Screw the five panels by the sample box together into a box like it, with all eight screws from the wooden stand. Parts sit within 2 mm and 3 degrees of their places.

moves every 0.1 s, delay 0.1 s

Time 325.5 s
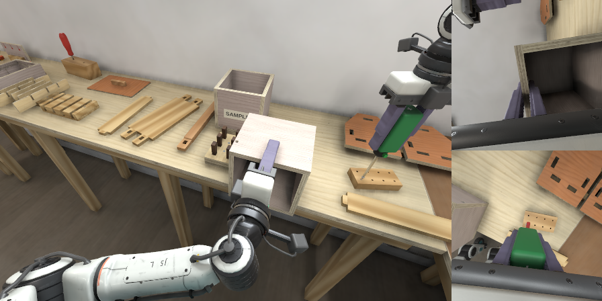C543 R596586346499600501600501499042e618520274 L529583344537500593500600500012e430597275 E500543

R491468504503501501500
R482463507506503504500e498485496
R472458509508505506500
R468455511509505506500
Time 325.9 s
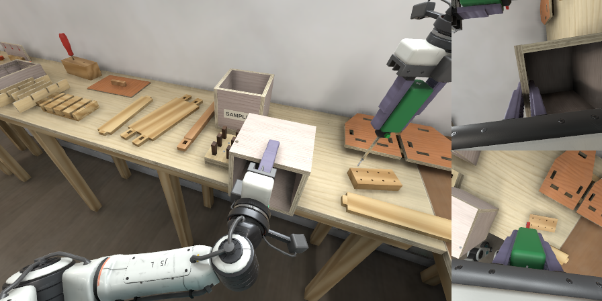C543 R590571348496600508600505495042e617516273 L529583344537500593500600500012e430597275 E500543

R466456511509505507500
R463458510509505506500
R460461509508504505500e487482503
R456466507505503504500e482481507
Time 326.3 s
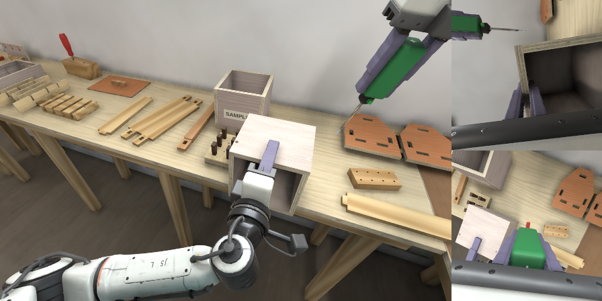C543 R574552353488597522598514489042e614510273 L529583344537500593500600500012e430597275 E500543

R454471506503502503500e478483510
R451476504502501502500e473483513
R449480502e469484514
R448486499498499499500e463486516
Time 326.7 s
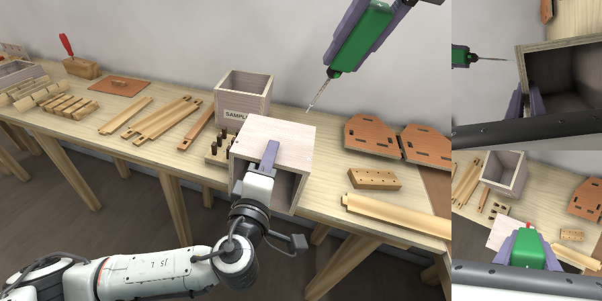C543 R553540355486595526597518487042e604502278 L529583344537500593500600500012e430597275 E500543

R448491496496498497500e457487517
R447498492494496495500e452490517
R448503489492495495500e449494516
R450507486490494494500e445499515
